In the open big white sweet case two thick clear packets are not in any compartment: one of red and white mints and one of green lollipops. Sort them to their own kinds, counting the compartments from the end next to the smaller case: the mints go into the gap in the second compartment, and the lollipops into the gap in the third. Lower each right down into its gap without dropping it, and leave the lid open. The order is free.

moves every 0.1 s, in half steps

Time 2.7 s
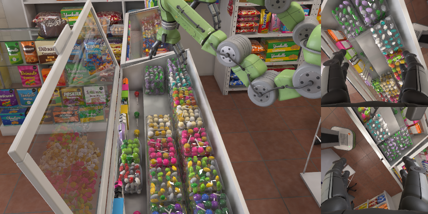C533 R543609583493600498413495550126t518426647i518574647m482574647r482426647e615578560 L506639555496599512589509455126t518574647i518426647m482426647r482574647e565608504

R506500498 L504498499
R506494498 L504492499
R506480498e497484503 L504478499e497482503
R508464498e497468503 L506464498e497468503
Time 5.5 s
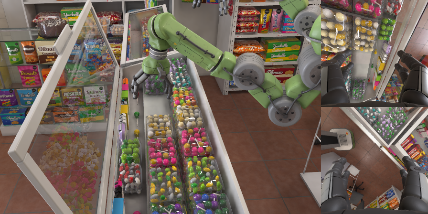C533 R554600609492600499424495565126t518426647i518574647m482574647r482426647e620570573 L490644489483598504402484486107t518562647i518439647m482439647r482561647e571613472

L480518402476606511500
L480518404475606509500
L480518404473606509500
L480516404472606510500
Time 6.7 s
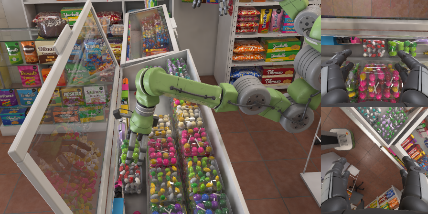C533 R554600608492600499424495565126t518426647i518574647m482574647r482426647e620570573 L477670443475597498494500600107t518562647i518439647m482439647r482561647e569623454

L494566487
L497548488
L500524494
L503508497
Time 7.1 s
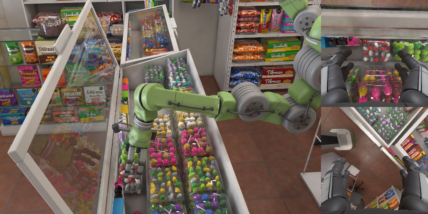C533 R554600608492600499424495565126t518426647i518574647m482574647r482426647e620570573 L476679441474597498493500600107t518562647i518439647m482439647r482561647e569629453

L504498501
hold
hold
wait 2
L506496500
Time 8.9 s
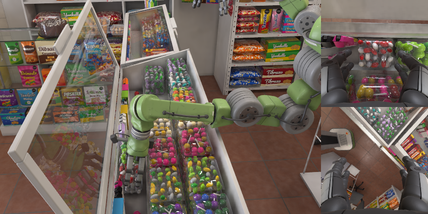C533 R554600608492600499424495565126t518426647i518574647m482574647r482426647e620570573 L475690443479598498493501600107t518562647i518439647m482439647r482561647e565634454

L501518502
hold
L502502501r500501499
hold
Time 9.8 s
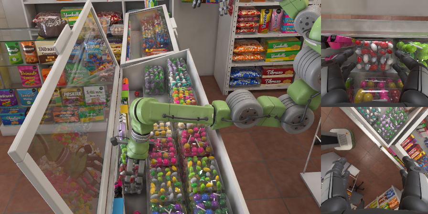C533 R554600609492600499424495565126t518426647i518574647m482574647r482426647e620570573 L475692443479598498493500600097t518556647i518443647m482443647r482556646e565636454

Lt500492501i500517501m500516501r500485501
Lt500486500i500523500m500523500r500477500
Lt500487500i500521500m500521500
Li500519500m500519500r500478500
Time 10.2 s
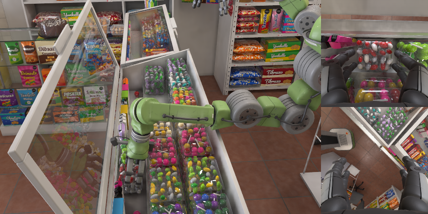C533 R554600608492600499424495565126t518426647i518574647m482574647r482426647e620570573 L475692443479598498493500600089t518553647i518448647m482448647r482553647e565636454

hold
hold
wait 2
L506480500e496500501
L508462500e498500501
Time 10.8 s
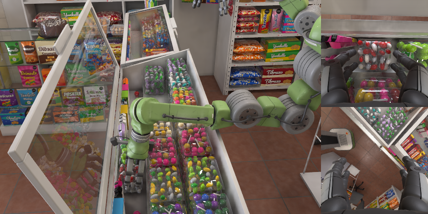C533 R554600608492600499424495565126t518426647i518574647m482574647r482426647e620570573 L475692443479598498493500600085t518551647i518449647m482450647r482550647e566636454

L508440500e496498499
L511424501e494486500
L511404501e489466499
L509388504e484456500
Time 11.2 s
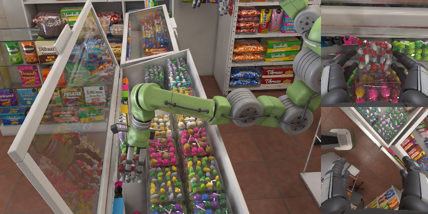C533 R554600608492600499424495565126t518426647i518574647m482574647r482426647e620570573 L476678443478598498493500600085t518551647i518450647m482450647r482550647e565633454

L507386519e481452507
L505396542
L503416572500498500500
L505438596e484474542
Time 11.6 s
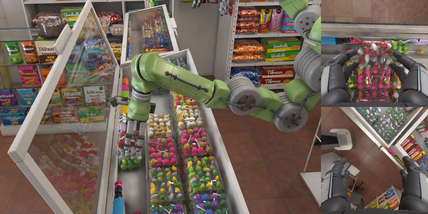C533 R554600608492600499424495565126t518426647i518574647m482574647r482426647e620570573 L477658450478598498493500600085t518551647i518450647m482450647r482550647e563624457

L509456609502498499500e488488549
L512468613
L516478614
L523488614
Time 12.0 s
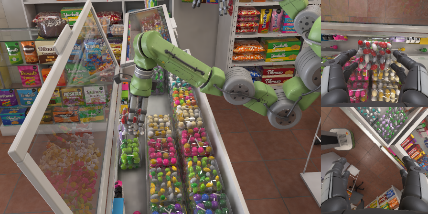C533 R554600609492600499424495565126t518426647i518574647m482574647r482426647e620570573 L478651474479598498492500600085t518551647i518450647m482450647r482550647e562622467

L524492614
L524494614
L523496616
L523496614
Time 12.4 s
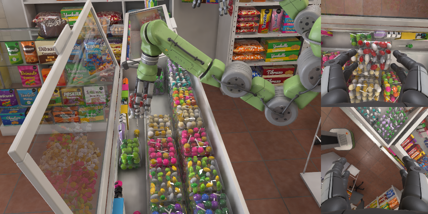C533 R554600608492600499424495565126t518426647i518574647m482574647r482426647e620570573 L482651497479598498492500600085t518551647i518450647m482450647r482550647e563621478

L524496614
L524494614
L524496614
L524496614
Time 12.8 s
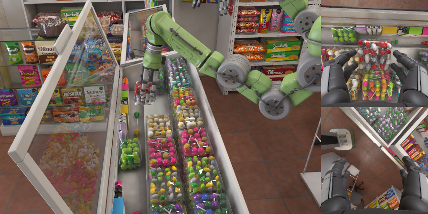C533 R554600609492600499424495565126t518426647i518574647m482574647r482426647e620570573 L486651521479598498492500600085t518551647i518450647m482450647r482550647e563620490

L526496613
L526494613
L524496614
L523500610
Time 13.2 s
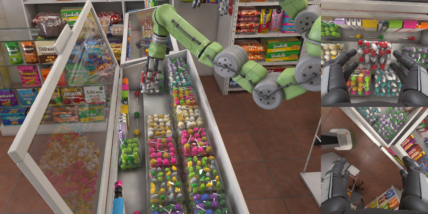C533 R554600609492600499424495565126t518426647i518574647m482574647r482426647e620570573 L490651545479598498492500600085t518551647i518450647m482450647r482550647e562616503

L520518588
L515538564
L509558533
L505562511
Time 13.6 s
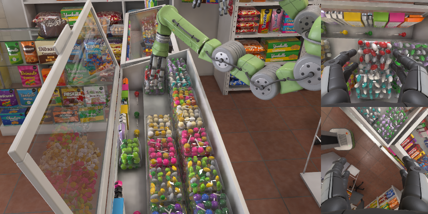C533 R554600609492600499424495565126t518426647i518574647m482574647r482426647e620570573 L493657559479598498492500600085t518551647i518450647m482450647r482550647e562618511

L503558497
L503544495
L503522495
hold
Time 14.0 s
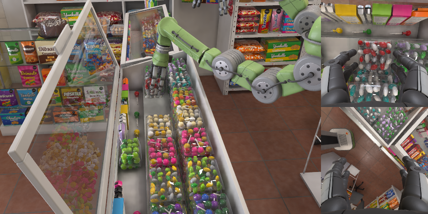C533 R554600609492600499424495565126t518426647i518574647m482574647r482426647e620570573 L493669560479598498492500600085t518551647i518450648m482450647r482550647e563625511

L504494499
hold
L505498497
L503506497
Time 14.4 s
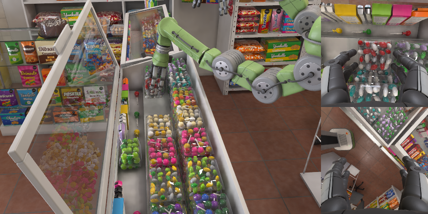C533 R554600609492600499424495565126t518426647i518574647m482574647r482426647e620570573 L492668560479598498492500600085t518551647i518450648m482450647r482550647e563625511

R507500496 L503518495
L505526495
L505528497
L503524497
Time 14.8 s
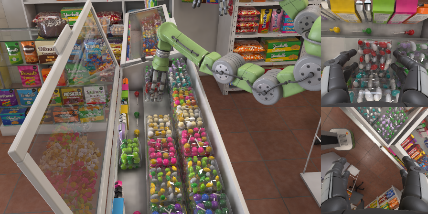C533 R554600609492600499424495565126t518426647i518574647m482574647r482426647e620570573 L492674560479598498492500600085t518551647i518450648m482450647r482550647e563628510

L503522497
L505522497
L506520498
L504518499
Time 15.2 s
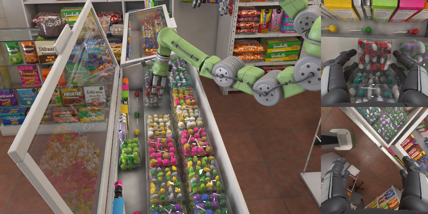C533 R554600609492600499424495565126t518426647i518574647m482574647r482426647e620570573 L492679560479598498492500600085t518551647i518450648m482450647r482550647e564631510

L504514499
L503506497
hold
hold
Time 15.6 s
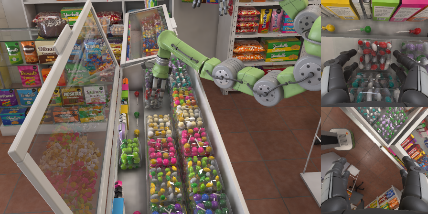C533 R554600609492600499424495565126t518426647i518574647m482574647r482426647e620570573 L492682560479598498492500600085t518551647i518450647m482450647r482550647e564633510

L506496498
hold
hold
L505496497
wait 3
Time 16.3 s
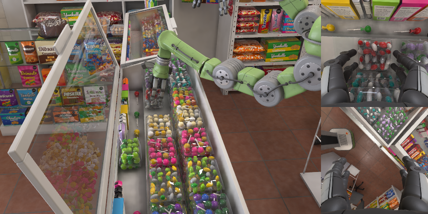C533 R554600609492600499424495565126t518426647i518574647m482574647r482426647e620570573 L493682559479598498492500600085t518551647i518450647m482450647r482550647e564633510

L503498497t500496500i500508500m500508500r500491500
Lt500501500i500500501m500500501r500500501
Li500499500m500499500r500501500
L505498497t500501500i500499500m500499500r500501500
Lt500501500i500499500m500499500r500501500
Lt500502500i500498500m500498500r500501500
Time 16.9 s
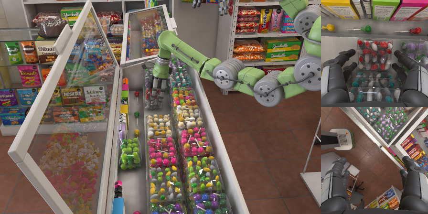C533 R554600609492600499424495565126t518426647i518574647m482574647r482426647e620570573 L493682559479598498492500600090t518554647i518447648m482447648r482554647e564633510

Lt500506500i500494500m500494500r500505500
Li500492499m500494499r500505499
Lt500503499i500492498m500494498
Lt500500499i500492498m500494498r500501499
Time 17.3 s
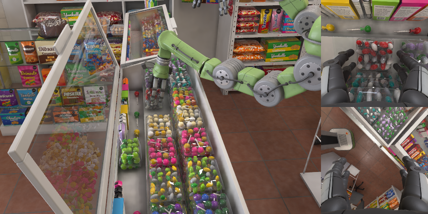C533 R554600609492600499424495565126t518426647i518574647m482574647r482426647e620570573 L493682560479598499492500600100t518560647i518444648m482444647r482557647e564633510

L503490495t500499500i500492498m500493499
L503476495i500491497m500493498r500503499
L503460495m500493498r500504499
L505446495i500491497m500493498r500505499
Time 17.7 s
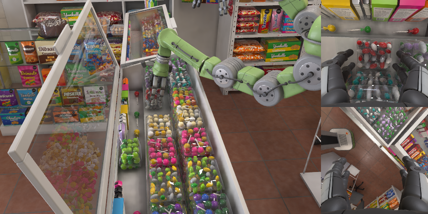C533 R554600609492600499424495565126t518426647i518574647m482574647r482426647e621570573 L492679560479598499492500600102t518559647i518441646m482443647r482555647e564632510

R509498494 L503438489i500494499m500492498r500506499
L499436482m500498500r500502500
L489442459t500505500i500497501m500495500r500505500
L482452434t500510500i500494501m500492501r500509500
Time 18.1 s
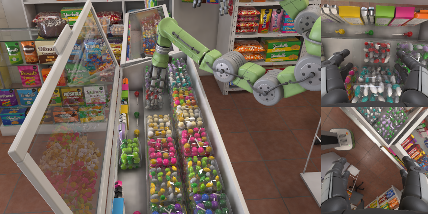C533 R555600608492600499424495565126t518426647i518574647m482574647r482426647e620570573 L491666556478598499492499600110t518560647i518434645m482436646r482562646e563625508

L478470411t500511500i500494501m500492500r500511500
L477486399t500508500
L478496394m500499500
L478500394
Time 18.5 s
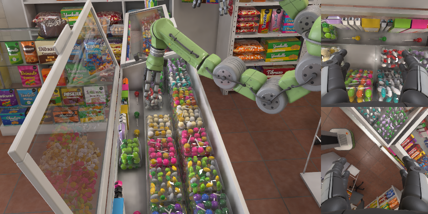C533 R554600609492600499424495565126t518426647i518574647m482574647r482426647e620570573 L487663539478598499492499600126t518572647i518428646m482429646r482572646e562627498

L478500394
L478500396r500499500
L476500397
L476500397498500501500
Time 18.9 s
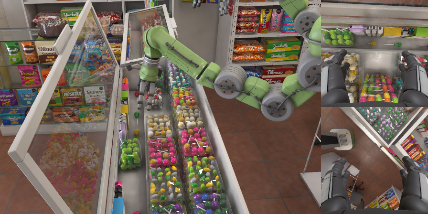C533 R555600608492600499424495565126t518426647i518574647m482574647r482426647e620570573 L482663517478598499492499600126t518572647i518428646m482428646r482572646e561630486

L478500396
L478500396
L482500395
L486502396
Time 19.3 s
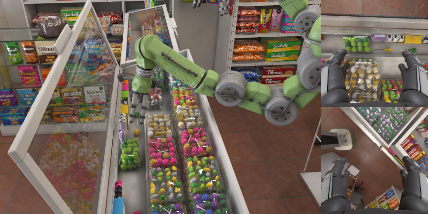C533 R554600608492600499424495565126t518426647i518574647m482574647r482426647e620570573 L476663496478598499492500600126t518572647i518428646m482428646r482572646e559631476

L494510402
L502520415
L507528440
L506532469
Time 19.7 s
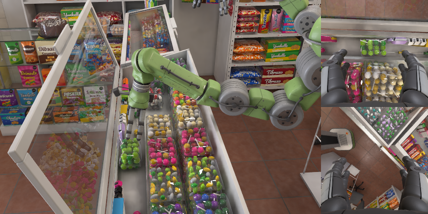C533 R554600608492600499424495565126t518426647i518574647m482574647r482426647e620570573 L475668476478598499492500600126t518572647i518428646m482428646r482572646e560634468

L506526492
hold
hold
hold
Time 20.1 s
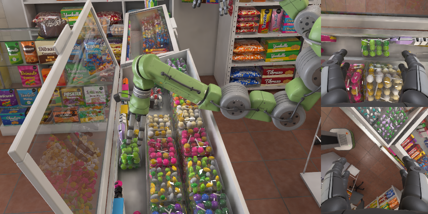C533 R554600609492600499424495565126t518426647i518574647m482574647r482426647e620570573 L475671475478598498492500600126t518572647i518428646m482428646r482572646e561637467

hold
Le501488502
Re499502502 Le504474501
hold
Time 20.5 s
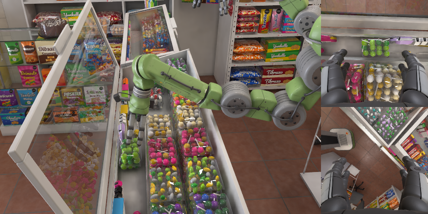C533 R554600608492600499424495565126t518426647i518574647m482574647r482426647e621570573 L475671474478598498492500600126t518572647i518428646m482428646r482572646e562634467

hold
hold
L502498499
hold
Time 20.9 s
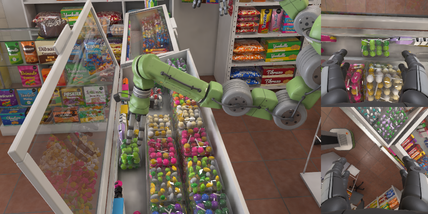C533 R554600609492600499424495565126t518426647i518574647m482574647r482426647e620570573 L475671474478598498492500600126t518572647i518428646m482428646r482572646e562634467

hold
hold
L504498501
L503504503e499494502
L501512504
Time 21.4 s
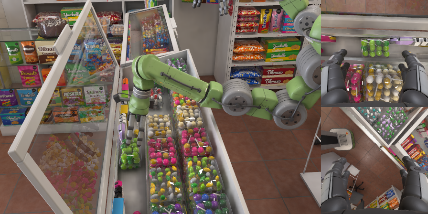C533 R555600608492600499424495565126t518426647i518574647m482574647r482426647e621570573 L475672475478598498492500600126t518572647i518428646m482428646r482572646e562633467

L500518506
L500518506500502500500
L501510504
hold
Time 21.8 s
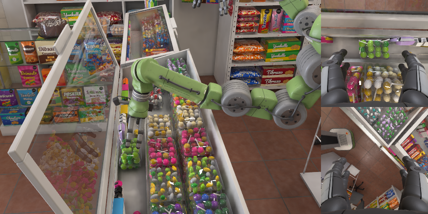C533 R554600608492600499424495565126t518426647i518574647m482574647r482426647e621570573 L474675476479598499493500600126t518572647i518428646m482428646r482572646e562634468

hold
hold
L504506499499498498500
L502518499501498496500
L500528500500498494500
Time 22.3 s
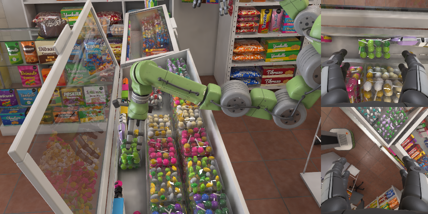C533 R555600608492600499424495565126t518426647i518574647m482574647r482426647e621570573 L474678475481598499492500600126t518572647i518428646m482428646r482572646e561635468

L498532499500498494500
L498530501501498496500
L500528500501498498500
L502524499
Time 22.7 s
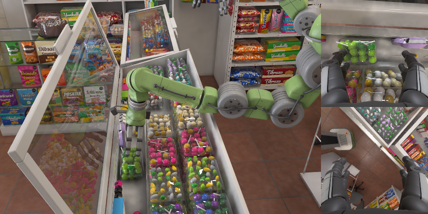C533 R554600608492600499424495565126t518426647i518574647m482574647r482426647e621570573 L473684475484599499491500600126t518572647i518428646m482428646r482572646e559636468

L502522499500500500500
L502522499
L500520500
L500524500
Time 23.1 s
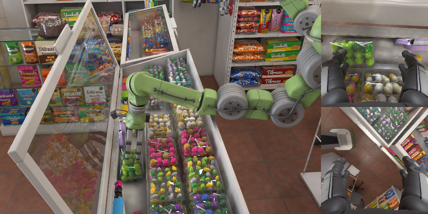C533 R555600609492600499424495565126t518426647i518574647m482574647r482426647e621570573 L473688475484599498491500600126t518572647i518428646m482426645r482572646e559638468

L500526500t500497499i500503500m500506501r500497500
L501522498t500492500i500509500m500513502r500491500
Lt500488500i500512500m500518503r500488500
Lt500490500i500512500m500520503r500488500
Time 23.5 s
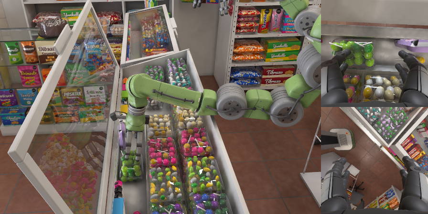C533 R555600608492600499424495565126t518426647i518574647m482574647r482426647e620570573 L472690475484599496490502600107t518562647i518439647m482426643r482561647e558638468

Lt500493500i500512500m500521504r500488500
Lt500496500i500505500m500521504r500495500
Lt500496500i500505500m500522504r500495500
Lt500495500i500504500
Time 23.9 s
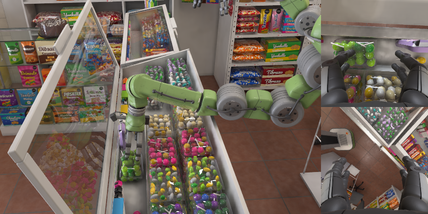C533 R555600608492600499424495565126t518426647i518574647m482574647r482426647e620570573 L472690474484599496490503600092t518555647i518447647m482430643r482552647e558638468

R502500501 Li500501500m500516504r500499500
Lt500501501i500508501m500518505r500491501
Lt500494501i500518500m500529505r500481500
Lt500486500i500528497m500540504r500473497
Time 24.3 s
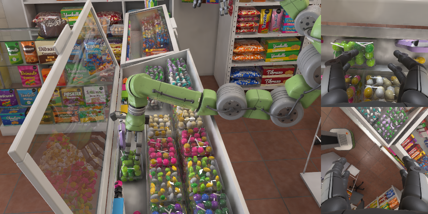C533 R555600608492600499424495565126t518426647i518574647m482574647r482426647e620570573 L472690475484599496491503600074t518550648i518460647m482433644r482539647e558638468

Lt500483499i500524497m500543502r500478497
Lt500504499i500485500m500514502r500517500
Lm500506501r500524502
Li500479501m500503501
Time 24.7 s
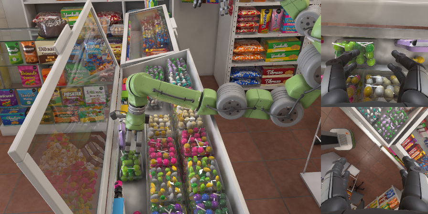C533 R555600609492600499424495565126t518426647i518574647m482574647r482426647e620570573 L472689475484599496491503600078t518549647i518455647m482447645r482546647e558638468

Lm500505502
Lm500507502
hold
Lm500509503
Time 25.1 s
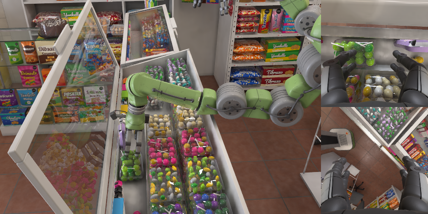C533 R555600609492600499424495565126t518426647i518574647m482574647r482426647e620570573 L472689475484599496491503600084t518550647i518450647m482446645r482550647e558638468

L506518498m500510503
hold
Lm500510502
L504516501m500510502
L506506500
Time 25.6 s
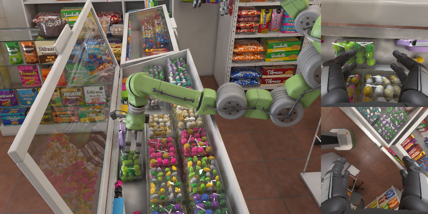C533 R555600608492600499424495565126t518426647i518574647m482574647r482426647e620570573 L472689475484599496491503600084t518550647i518450647m482447646r482550647e558638468

L506492498t500503500i500496500m500507503r500504500
L508476498t500509500i500491500m500500503r500509500
L509464495t500513500i500486500m500491502r500514500
L509460489t500515500i500483500m500481499r500517500
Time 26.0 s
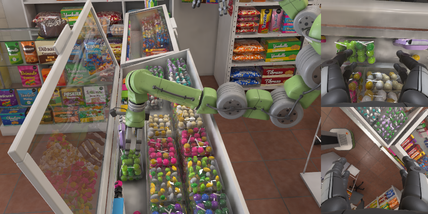C533 R554600608492600499424495565126t518426647i518574647m482574647r482426647e620570573 L472686475484599498491500600102t518559647i518441647m482447650r482559647e559636467

L512468482t500512500i500487499m500482497r500513499
L510480475t500507500m500488497
L506492469t500504500
L504498470t500501500i500499500m500497499r500501500
